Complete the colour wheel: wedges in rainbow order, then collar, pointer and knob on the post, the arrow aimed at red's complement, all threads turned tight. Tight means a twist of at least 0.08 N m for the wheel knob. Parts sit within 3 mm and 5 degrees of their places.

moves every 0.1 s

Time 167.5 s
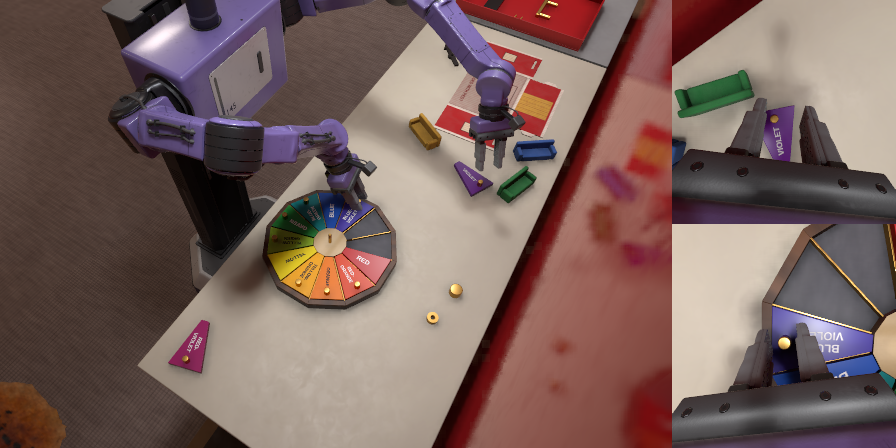C557 R517748426538591485464499407029e460644381 L599732443509589455402500480039e539657526

R493471487500507500500 L502523508
R486464475500517500500 L503528509
R478465461500526500500 L503524508
R470472450500533500500e466477482 L501516505
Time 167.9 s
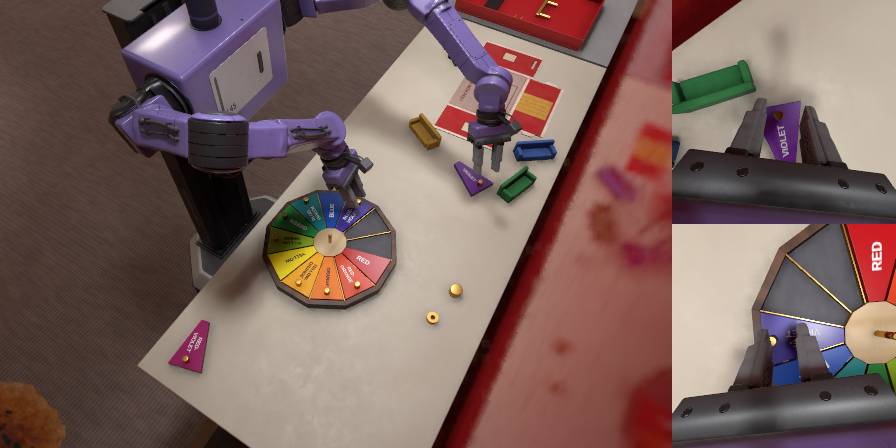C557 R514738420536591480452499412029e453638377 L600739446509589455402500480039e540661526

R464482443500536500500
R459491438500538500500
R455496436500538500509
R453499436500537501500 L500500500
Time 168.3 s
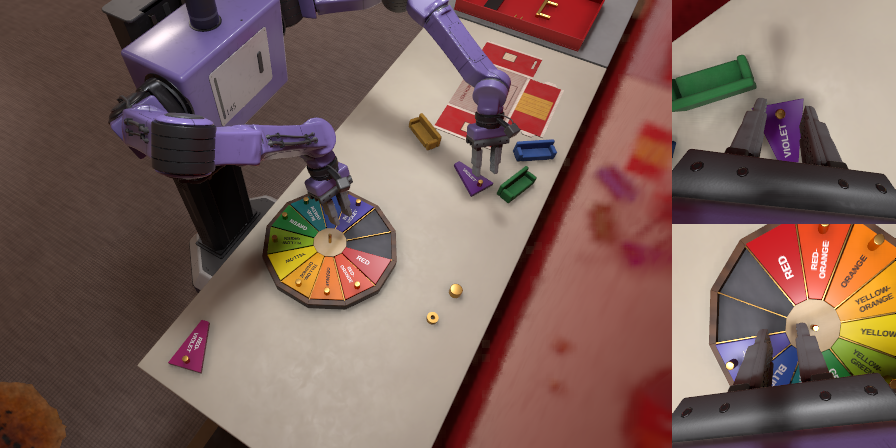C557 R503733402526591469423500436038e442634370 L600741446509589455402500480039e540662527

R450500437500536501500
R449501438500534501500
R447501439499533501500e451499479
R446501441499532501500e449500482
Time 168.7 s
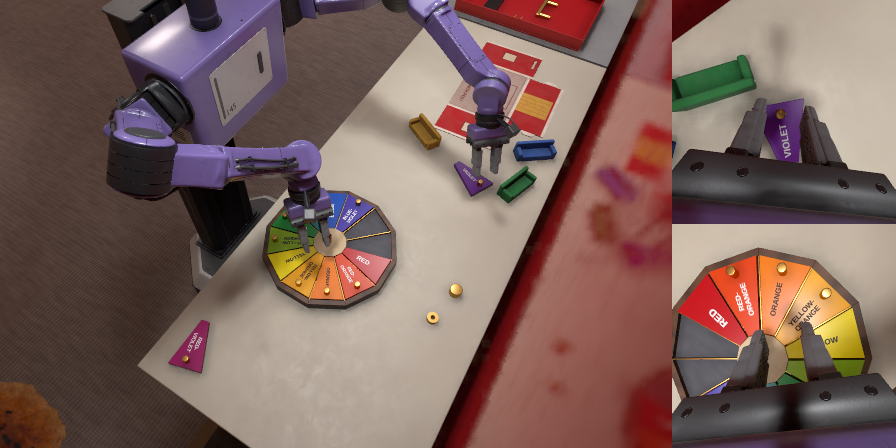C557 R489733383513592462405500468038e428634362 L600741446509589455402500480039e540662527

R445500442499531500500e446502484
R444500444499530500500e442505486
R443500445499528500500e440507489
R442501446500526501500 L500500500
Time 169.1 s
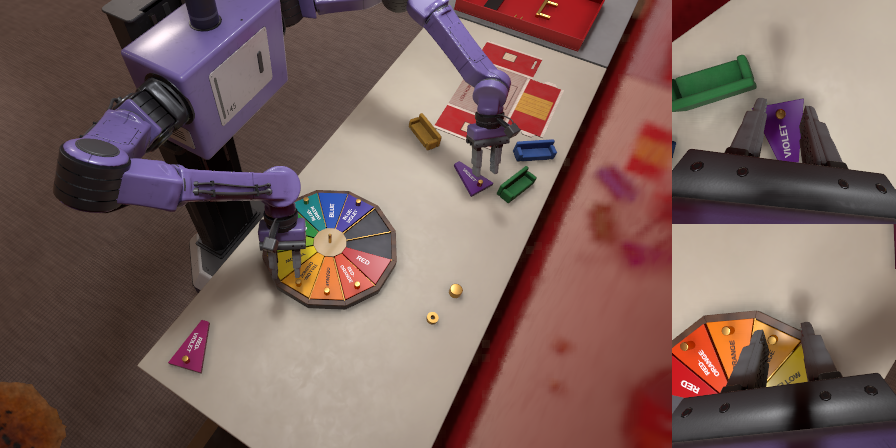C557 R472733365501591460400501499038e410635357 L600741446509589455402500480039e540662527

R441501448500525501500
R440501450500524501500
R442501455499521501500
R449501462499517501500e455503510
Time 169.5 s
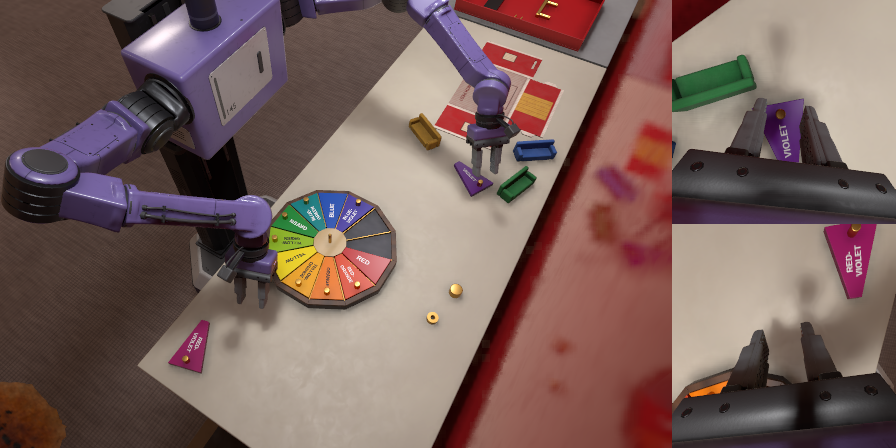C557 R455733349491592461403501524038e390639356 L600741446509589455402500480039e540662527

R455502468499514501500e485470521
R457501469500513501500e514442534
R451500465500514501500e532428543
R445501462499515501500e535439541
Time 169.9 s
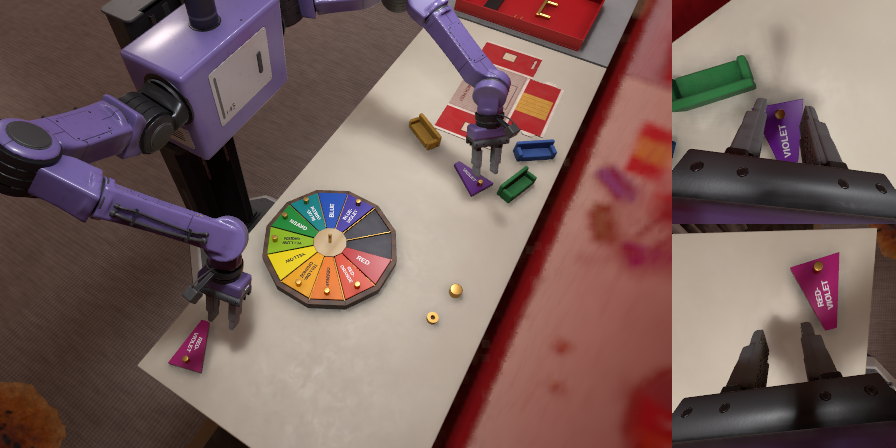C557 R441735339484592463407499538038e388627364 L600741446509589455402500480039e540662527

R441506460499516500500e532459531
R443513463499514500500e529478517
R455520471500511500500e529492504
R471521481500508500500e527500496
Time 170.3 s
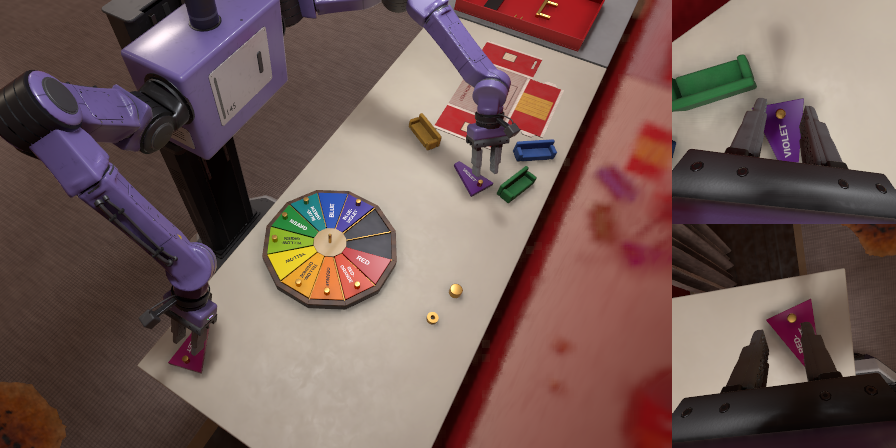C557 R424738327479592466414500552038e398617371 L600741446509589455402500480039e540662527

R485516491
hold
hold
R499501500
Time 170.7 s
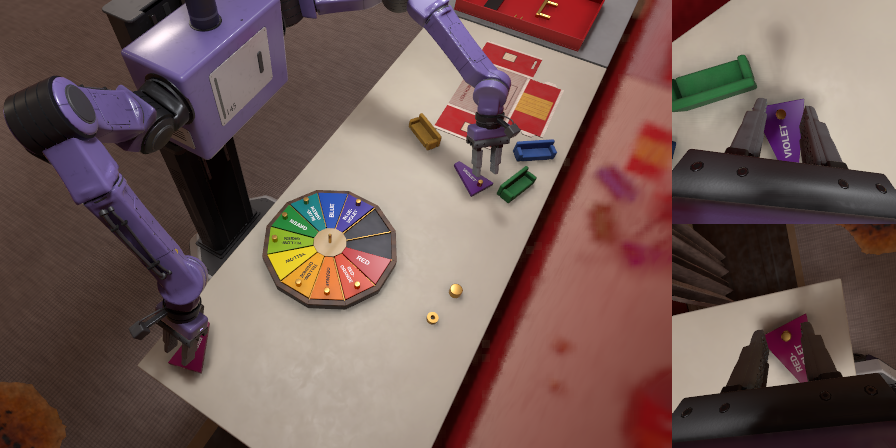C557 R421742325478592467417500555038e402618370 L600741446509589455402500480039e540662527

hold
hold
L500507500
L500515500
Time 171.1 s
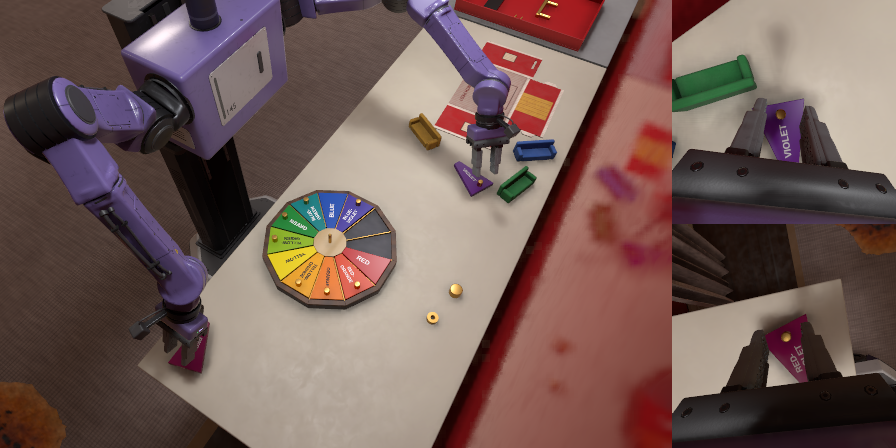C557 R421742325478591466417500555038e402618370 L600742446509589455402500480039e540662527

L500524500
L500528500
L500527500
L500522500
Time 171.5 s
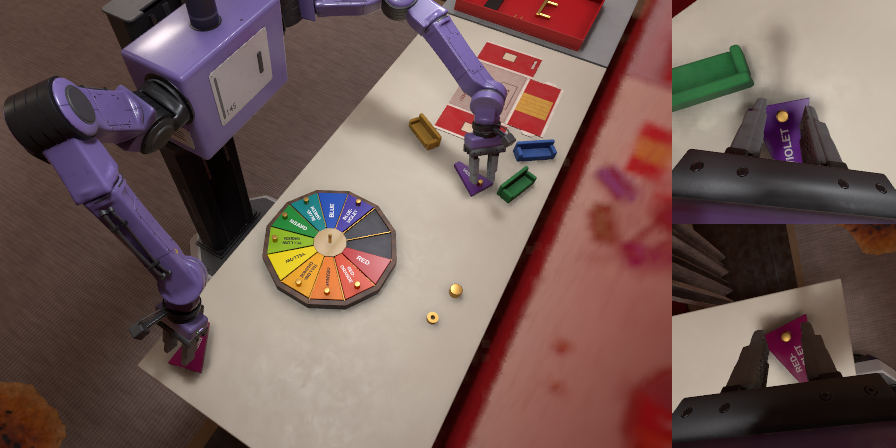C557 R421742325478591466417500555038e402618370 L600749446509589455402500480039e540667525

L500514500
hold
hold
hold
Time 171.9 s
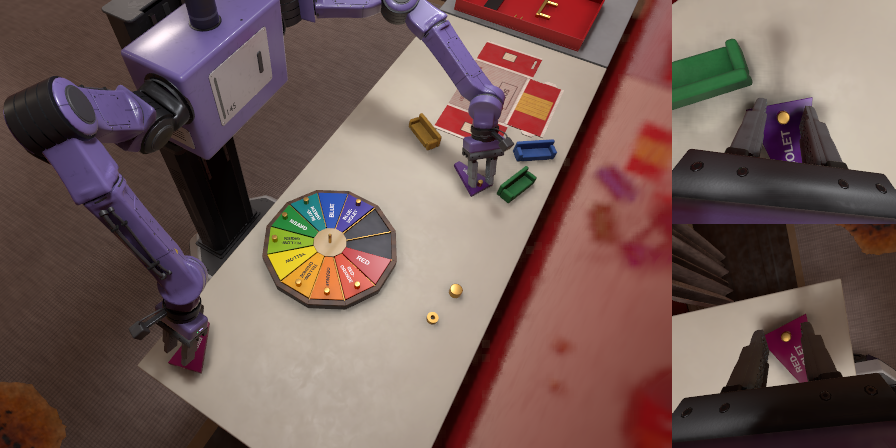C557 R421742325478591466417500555038e402618370 L600752446509589455402500480039e541669524

L500500500500500500462
hold
hold
hold
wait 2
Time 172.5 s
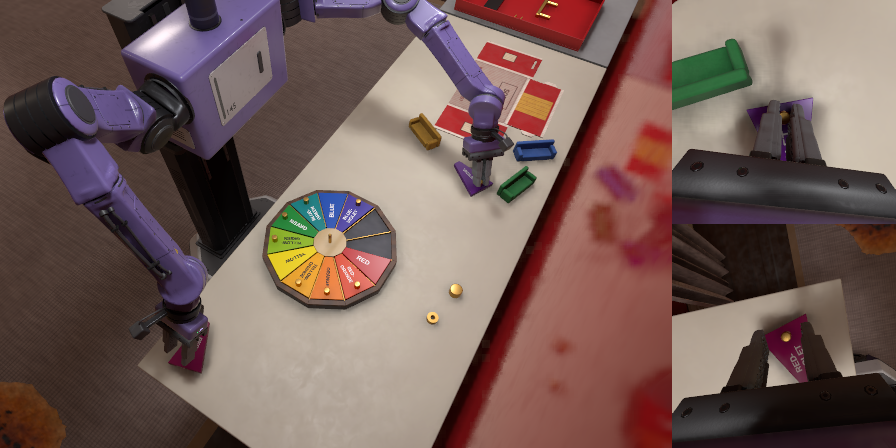C557 R421742325478591466417500555038e402618370 L600753446509589455402500480012e541669524

L496488500
L491475499500499500500
L482458498500496500500
L471448496500492500500
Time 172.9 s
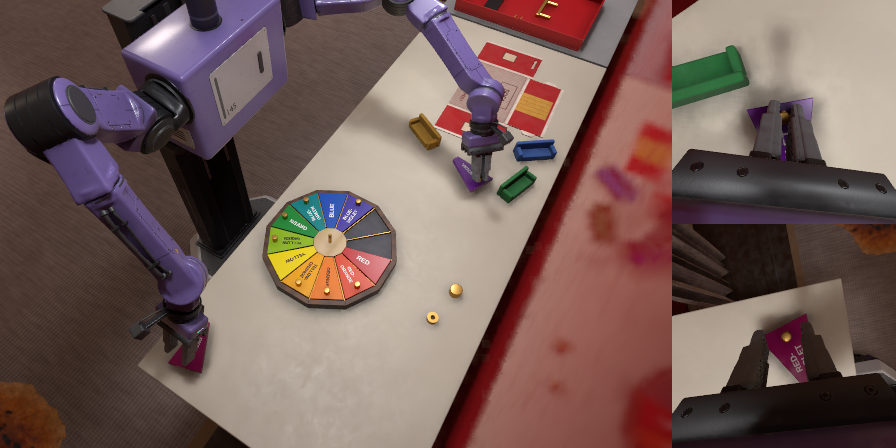C557 R421742325477591466417500555038e402618370 L597745445510589455403500478012e540664527

L458448493500487500500e489444518
L447455492501482501500e484438511
L437468489501477501500
L432480488501473501500
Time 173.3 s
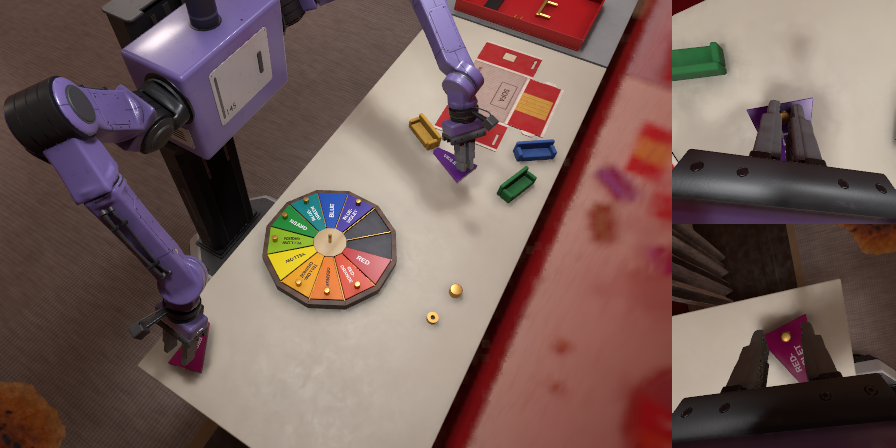C557 R421742325477591466417500555038e402618370 L582732442519589458408500460012e536647531

L429490485500469500500
L430495484500466500500
L434498482500464501500
L439500480500462501500
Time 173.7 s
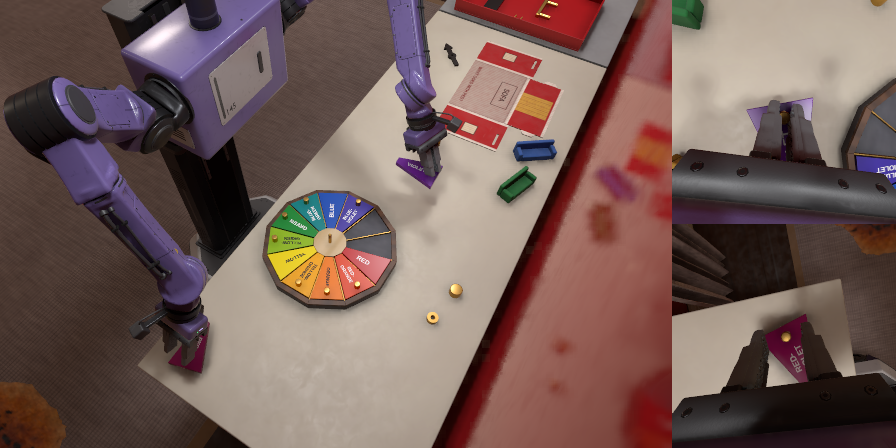C557 R420742325477591466417500555038e403618370 L561730436532589467427500431012e525627517

L444501476500461501500
L449501474500461500500e457486437
L454501471500461500500e461496442
L457502470500462500500
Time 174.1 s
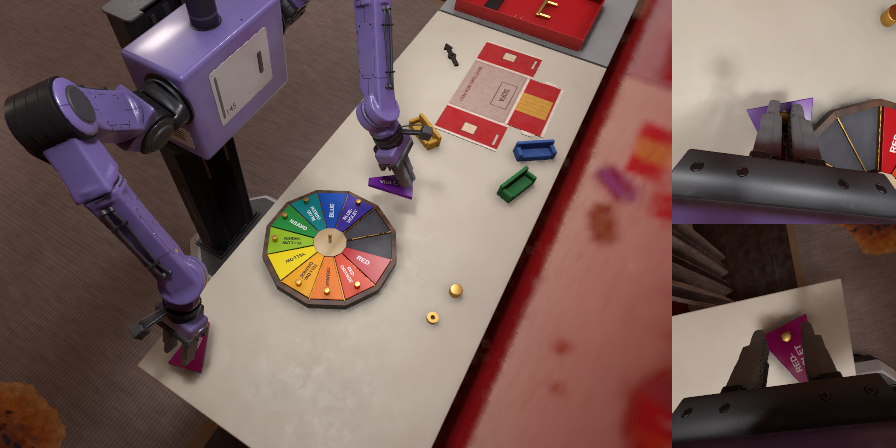C557 R421742325477591466416500555038e403618370 L545730428542589483461501408012e512620497

L461506470500462500500
L463511470500463500500e479523452
L468518472500465500500e490532457
L472525474499469500500e499540462
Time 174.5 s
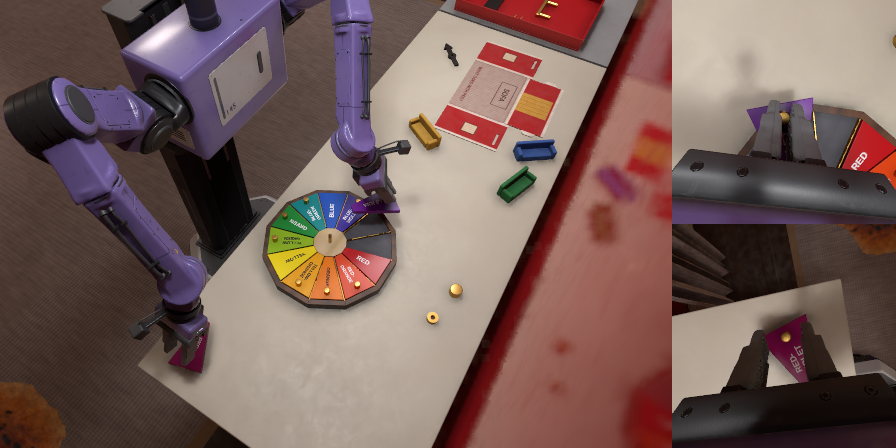C557 R420742325478591466416500555038e402618370 L534733419546589500499501400012e505626482

L478530479499478500500e507541471
L484530485e510537480
L491522492e509526489
L496513496
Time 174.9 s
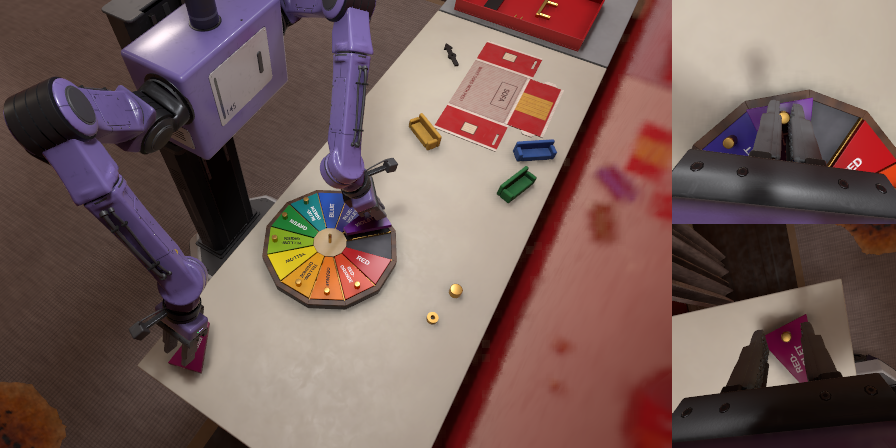C557 R421742325478591466416500555038e402618370 L530741414545589507514500401013e507638474

hold
hold
L500500500500500500500
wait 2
L500501501
L501503501e505505500
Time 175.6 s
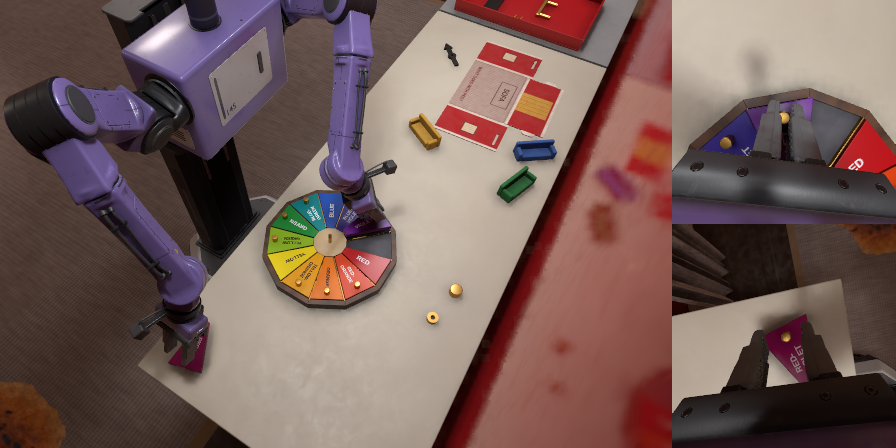C557 R421742325478591466416500555038e402618370 L529743414545589507514500401013e508639474

L501505501e508508501
L501507500e509510501
L500507500e508510501
L499506500e507509500
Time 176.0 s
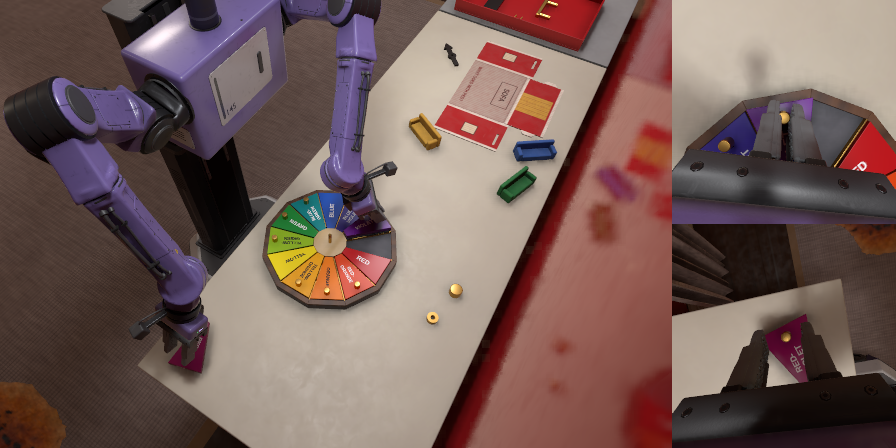C557 R421742325478591466416500555038e402618370 L530745414545589507514500401013e510641474

L499506500e507509501
L499506500e507509501
L500506500
L499506500
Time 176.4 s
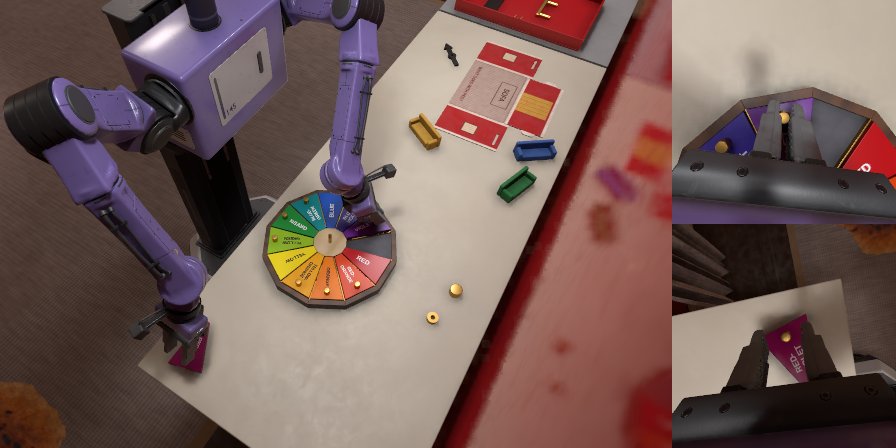C557 R421742325478591466416500555038e402618370 L530747414545589507514500401013e512644474

hold
hold
hold
R500507500e512501498 L500500500500499500517
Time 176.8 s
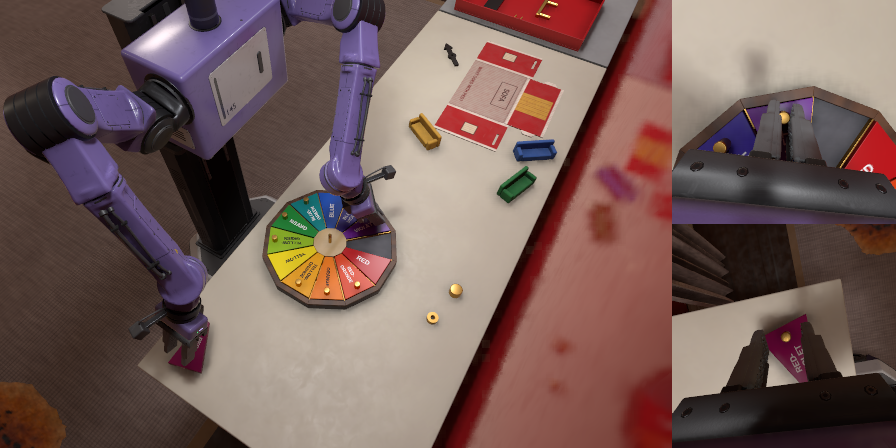C557 R421742325478591466416500555038e402618370 L529747414545589507514500401013e513645474

R500514500499499500500e522505495
R500523500e525510490
R500527500e521515486
R500525500
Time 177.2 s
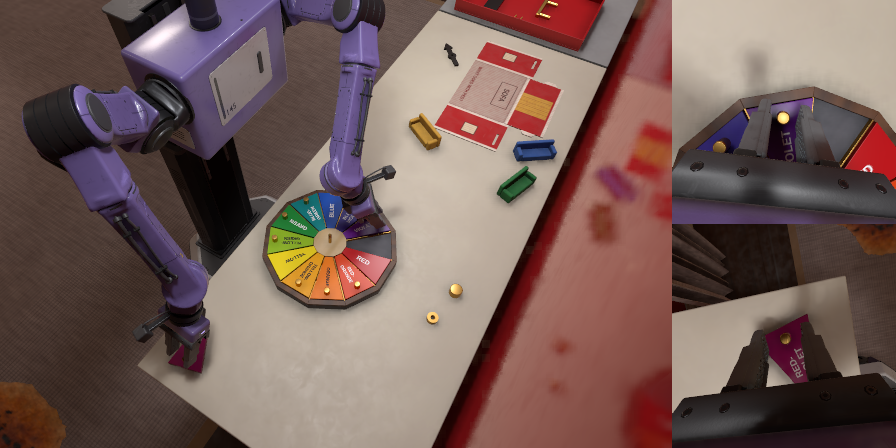C557 R421747325478591466416500555038e409620368 L530747414545589507515500401029e513645474

R500520500
R500513500
L500500501
hold
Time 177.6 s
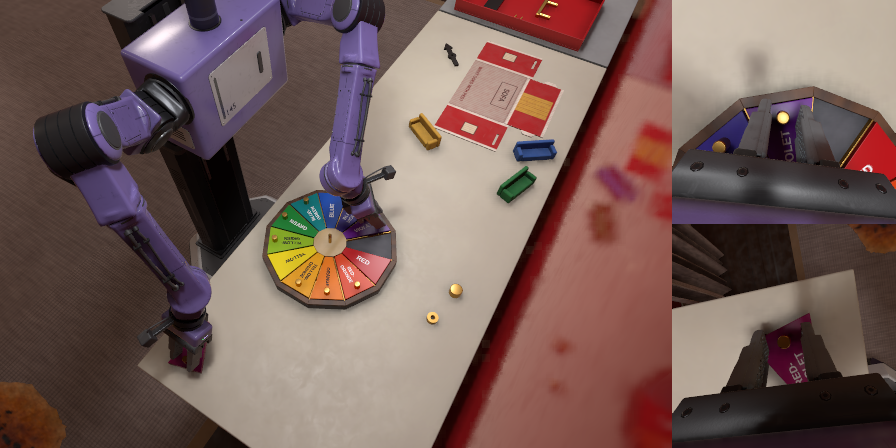C557 R420753325478591466416500554038e411624364 L529747413545589507515500401029e513645474

hold
hold
R500500501500500500462
hold
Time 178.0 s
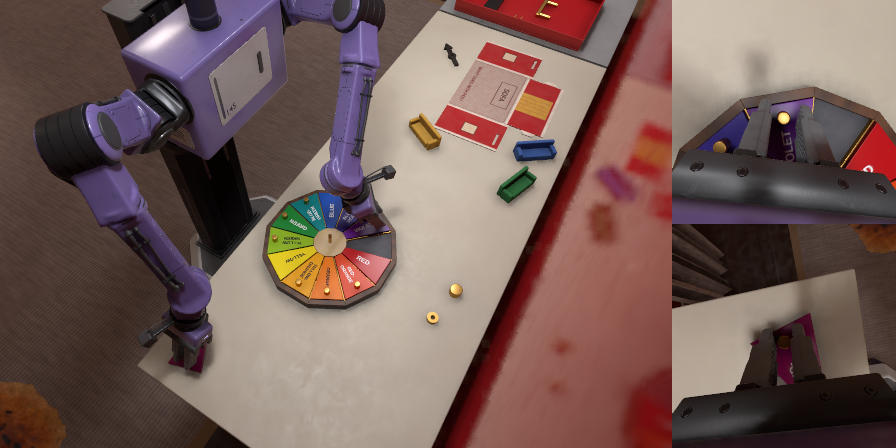C557 R421753325478591465416500554013e411624364 L529747414545589507515500401029e513645474

hold
hold
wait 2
R503487500 L504488501500501500500
R507473501500499500500 L509475504500502500500
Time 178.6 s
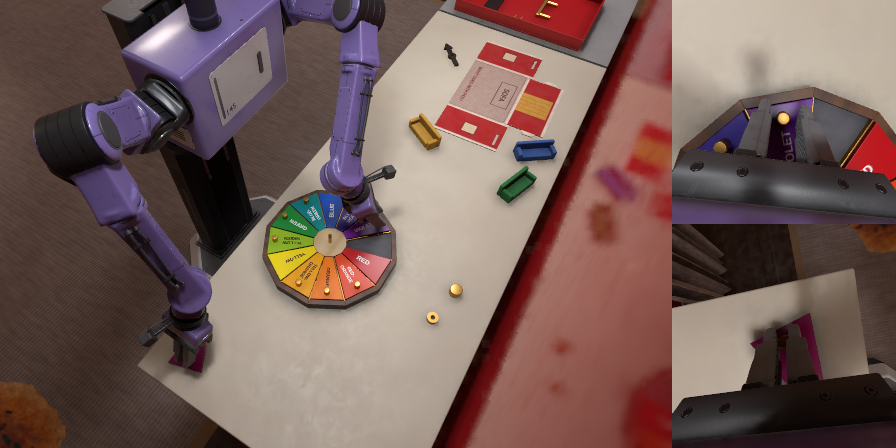C557 R421752325478591466416500554012e411624365 L530746414545589507515500401029e513645474

R516455501500497500500 L524463509500506500500
R525444504500494500500 L539460517500511500500
R541445507500491500500 L554467525500515500500
R554454510500488500500 L563478531500517501500
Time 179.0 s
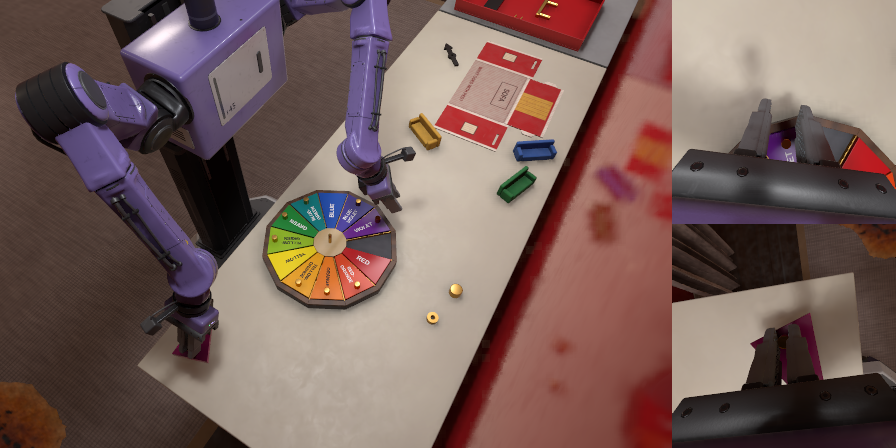C557 R429736326480591464413501549012e407615373 L541735419546589502504500400029e517637483

R566470514500485500500 L566489536500518501500
R573484517500482500500 L566496540500518501519
R576494521500480500500e532502502 L564499544500517500500
R577498524500478500500e536505501 L562500547500516500500
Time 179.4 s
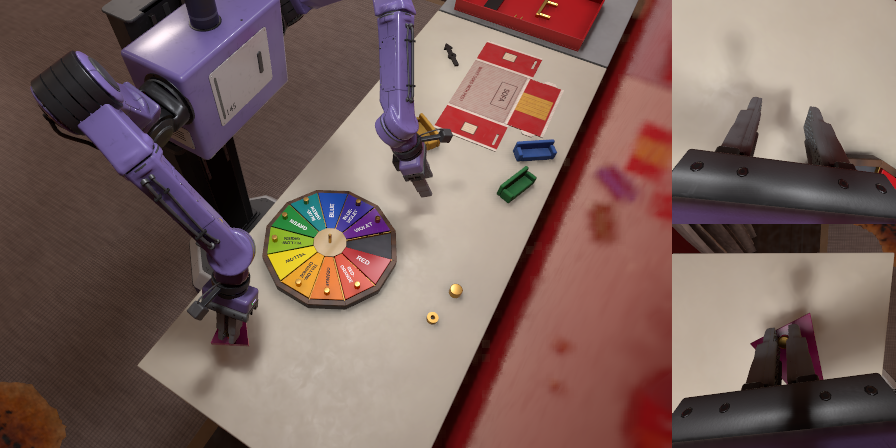C557 R451730331487591461405500532012e412613376 L561733431544589493485500401048e526635500

R576500528500477500500e536506502 L560500550500516500500
R575500531500475499500e534507503 L557500553500516501500
R574500534500474499500e533507505 L555500555500515501500
R573500537501472499500e532507506 L552499558500515500500
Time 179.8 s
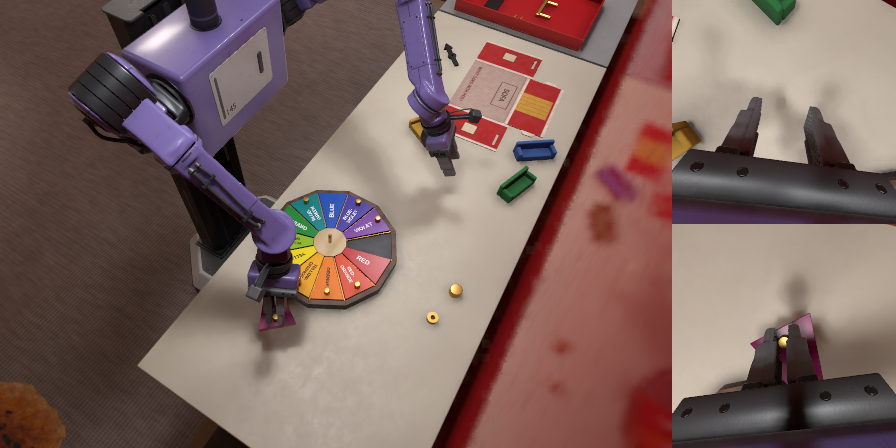C557 R474730341497591458400500507012e423615378 L579733448542590486468500405048e531636518

R572500540501470499500 L549500560500514500500
R571500543501468499500 L546500563500514500500
R568500546500467499500 L543500565501514500500
R566500549500465499500 L540499567501513500500
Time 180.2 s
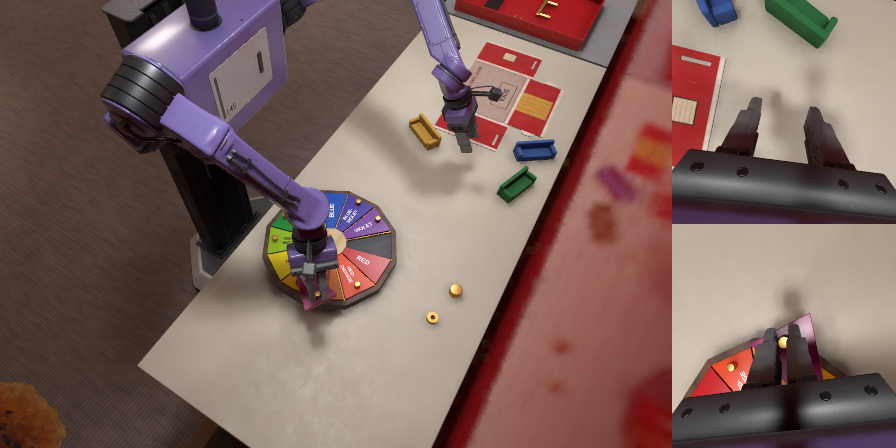C557 R492730352509591460402500478012e432617380 L591733464539590481456500410048e533640537

R564500552500464499500 L536500568501513500500
R562500554500462500500e525510508 L534500570500512500500
R559501555501462500500e524511508 L530500572500512500500
R555501556501461500500 L527500573500512500500
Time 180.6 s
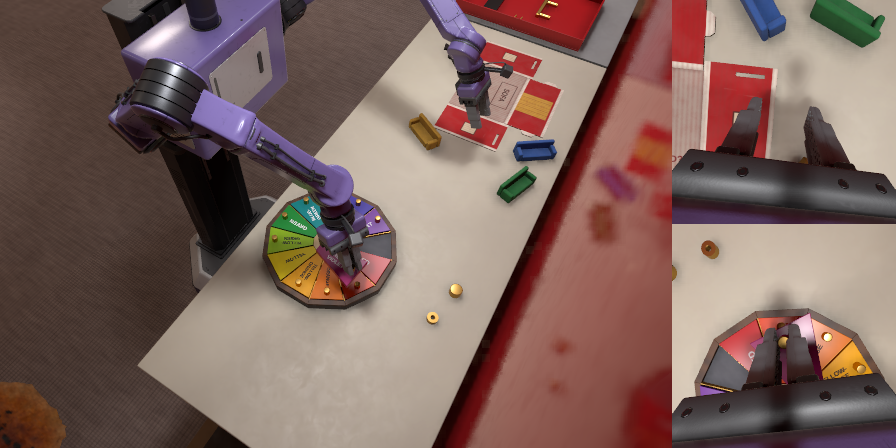C557 R513730371524591467421499439012e440620383 L603733489536590475443500418048e530646554

R551504556501461499500 L523500574500512500500
R547508556500461499500 L521499575501511500500
R542517553500463499500 L517500576501511500500
R535526548500466499500 L514500577501510500500
